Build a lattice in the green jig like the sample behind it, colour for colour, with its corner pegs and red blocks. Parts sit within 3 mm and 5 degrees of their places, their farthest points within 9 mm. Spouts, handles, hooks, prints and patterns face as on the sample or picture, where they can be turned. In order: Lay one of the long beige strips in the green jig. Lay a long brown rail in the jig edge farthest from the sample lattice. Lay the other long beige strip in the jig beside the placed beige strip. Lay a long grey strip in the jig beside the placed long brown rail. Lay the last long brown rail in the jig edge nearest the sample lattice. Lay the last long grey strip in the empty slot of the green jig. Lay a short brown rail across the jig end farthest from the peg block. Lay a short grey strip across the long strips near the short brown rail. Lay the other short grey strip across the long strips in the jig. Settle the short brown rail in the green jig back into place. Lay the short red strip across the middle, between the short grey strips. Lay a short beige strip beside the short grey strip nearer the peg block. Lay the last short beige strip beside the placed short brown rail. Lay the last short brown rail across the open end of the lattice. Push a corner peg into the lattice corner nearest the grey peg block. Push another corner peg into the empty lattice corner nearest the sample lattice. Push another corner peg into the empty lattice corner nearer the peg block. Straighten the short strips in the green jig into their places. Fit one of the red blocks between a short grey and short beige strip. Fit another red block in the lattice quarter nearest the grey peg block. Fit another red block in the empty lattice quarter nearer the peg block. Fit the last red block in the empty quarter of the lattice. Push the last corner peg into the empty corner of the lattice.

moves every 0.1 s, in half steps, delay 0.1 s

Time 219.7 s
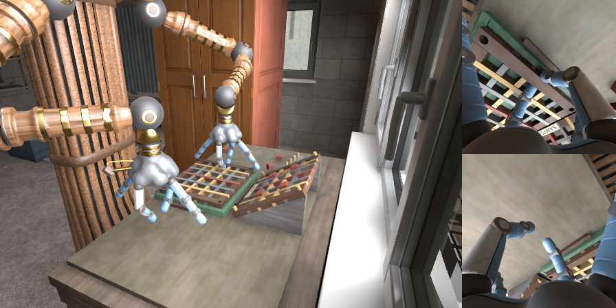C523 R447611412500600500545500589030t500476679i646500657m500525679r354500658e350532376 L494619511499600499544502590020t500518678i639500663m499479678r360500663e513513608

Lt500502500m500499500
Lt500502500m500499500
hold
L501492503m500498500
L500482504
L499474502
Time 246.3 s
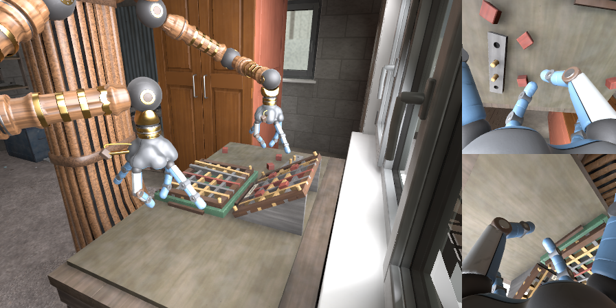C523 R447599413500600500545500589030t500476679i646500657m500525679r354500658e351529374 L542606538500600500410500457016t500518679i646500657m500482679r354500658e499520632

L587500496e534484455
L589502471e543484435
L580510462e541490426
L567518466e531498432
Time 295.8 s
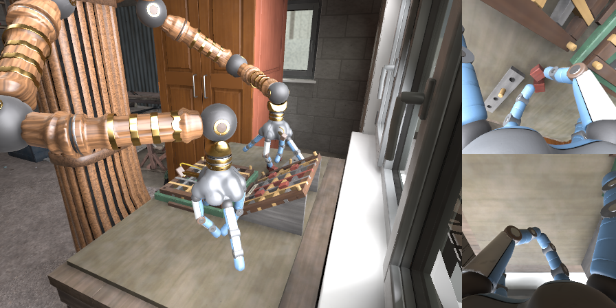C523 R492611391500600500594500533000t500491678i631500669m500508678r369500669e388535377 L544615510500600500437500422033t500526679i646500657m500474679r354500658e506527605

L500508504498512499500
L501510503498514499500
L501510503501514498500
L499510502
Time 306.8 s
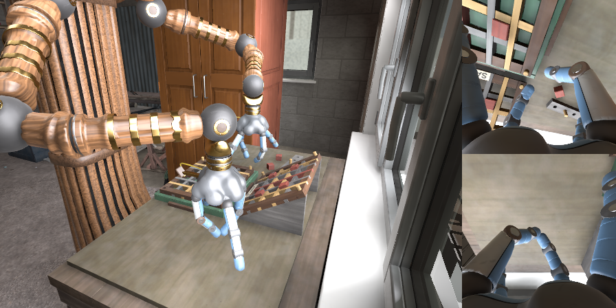C523 R492611391500600500594500533000t500491678i631500669m500507678r369500669e388536377 L522608507500600499439501579036t500528679i644500659m500472679r354500658e518504605

L568502542500532500500t500499500i501500499e502478517
L566504541501532498500e502482513
L558512539501532498500e502490505
L550522534501528498500e500500500
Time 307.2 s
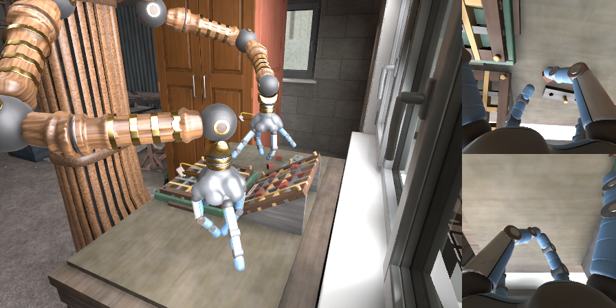C523 R492611391500600500594500533000t500491678i631500669m500507678r369500669e388536377 L538610517500600500464500593034t500527679i646500657m500473679r354500657e518498611

L530526521500518500500e499510493
L511526509500508500500e499514490
L501516503
L499504502
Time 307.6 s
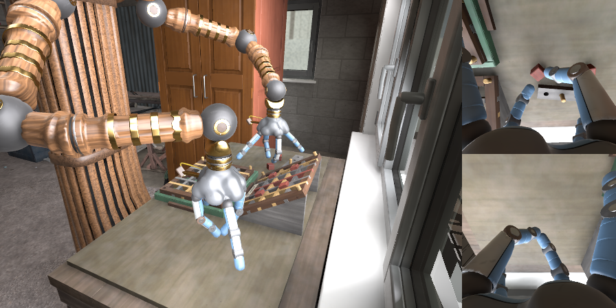C523 R492611391500600500594500533000t500491678i631500669m500507678r369500669e388535377 L543615519499600500473500596034t500527679i646500657m500473679r354500657e517499610

hold
hold
L497506501501504498500
L496514503501506498500
L496518503500504500500
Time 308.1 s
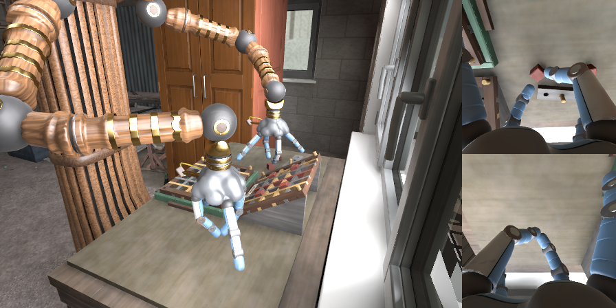C523 R492611391500600500594500533000t500491678i631500669m500507678r369500669e388535377 L543616519500600500474500596034t500527679i646500657m500473679r354500657e517500610

L498520504
L497520505
L497516505
L500508504
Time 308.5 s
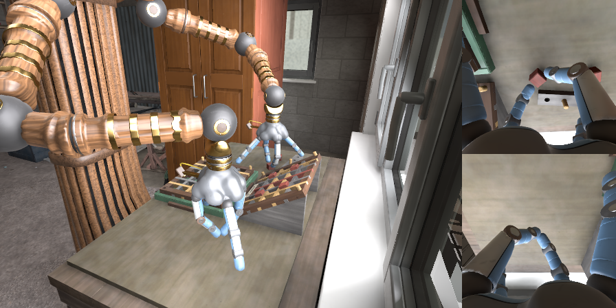C523 R492611391500600500594500533000t500491678i631500669m500507678r369500669e388535377 L542621520500600500475500597034t500527679i646500657m500473679r354500657e517503609

hold
hold
hold
Lt500495500m500505500
hold
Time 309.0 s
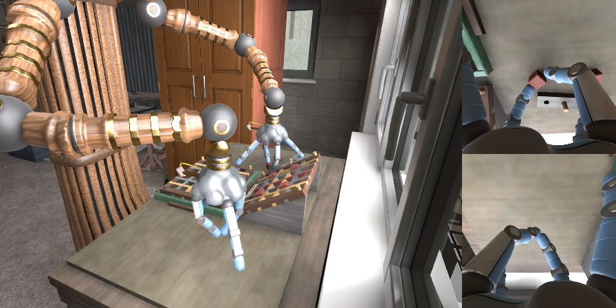C523 R492611391500600500594500533000t500491678i631500669m500507678r369500669e388535377 L542622520500600500475500597034t500527679i646500657m500473679r354500657e516503609

Lt500494500m500505500
Lt500495500m500505500
Lt500499499m500502499
Lt500490494i496500503m500516491r503500503
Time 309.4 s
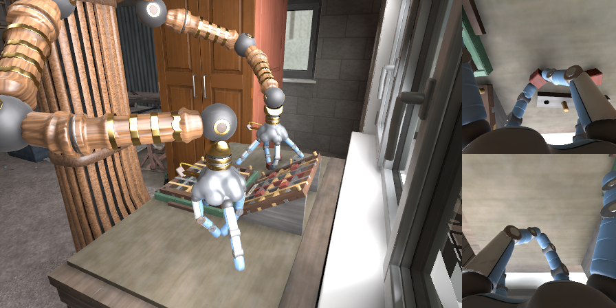C523 R492611391500600500594500533000t500491678i631500669m500507678r369500669e388535377 L542622520500600500475500597024t500521680i646500657m500478680r354500657e517503609

Lt500481488i493500506m500528482r507500506
Lt500475484i492500506m500535475r508500506
L496490503i492500506r508500506
L496476503500498500500i492500506r508500506
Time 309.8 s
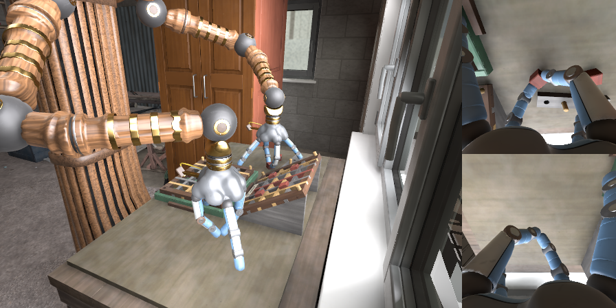C523 R492611391500600500594500533000t500491678i631500669m500507678r369500669e388535377 L542621520500600500475500597020t500519678i637500664m500480678r362500664e517503610

L489460499500490500500i492500505r508500505e505482503
L476446494500480500500i492500505m500534477r508500505e505476507
L456446489500474500500i492500505r508500505e503482506
L432458483500470500500i492500505r508500505e501494503
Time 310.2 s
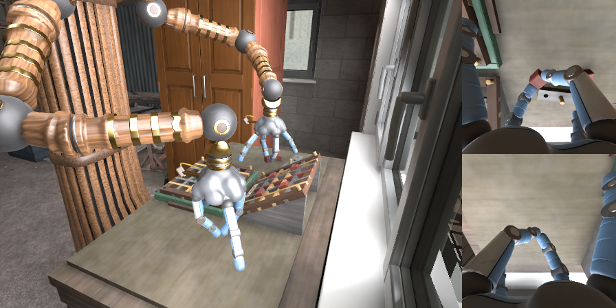C523 R492611391500600500594500533000t500491678i631500669m500507678r369500669e388535377 L537611519500600500463500593020t500519678i628500671m500480678r372500671e517498612

L414474478500468500500i491500505r509500505e498512495
L406488476500468500500i491500504r509500504e497524489
L404496475499470502500e495532484
L403500474501470503500e495536481
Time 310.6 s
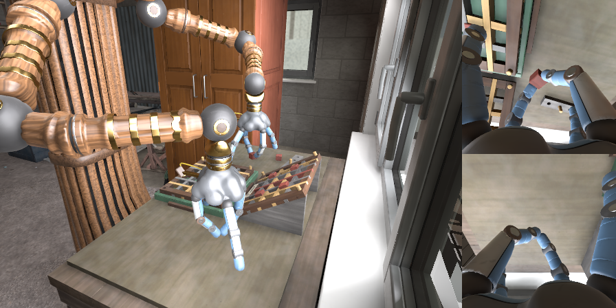C523 R492611391500600500594500533000t500491678i631500669m500507678r369500669e388536377 L520607514501600500444500583020t500519678i618500676m500480678r382500676e517500612

L403500474501468503500e494540474
L403500474500468500500i499500501r501500501e491544475
L402500475500470500500e490546469
L402500475499470502500e486550467
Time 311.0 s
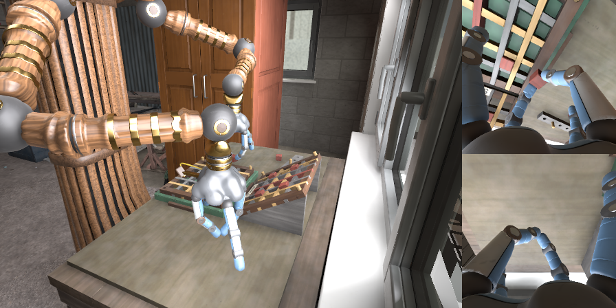C523 R492611391500600500594500533000t500491678i631500669m500507678r369500669e388536377 L499608508500600500425500567020t500519678i616500677m500480678r384500676e515509608

L406504476499470502500e484552466
L418508480499470502500e482552467
L438512484500476500500
L462518490500486500500
